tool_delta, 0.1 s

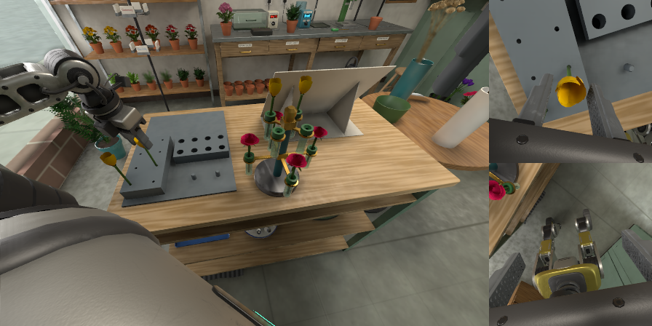R 227 62 122, 0 100 0, 87 0 -50, 110. L -294 328 373, 7 98 20, 94 0 -35, 40. Base. Head 30 48. Camera 484, 0 74 67, 100 0 0

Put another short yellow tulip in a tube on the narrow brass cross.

R500500500 L500500507500500500498 B500500500
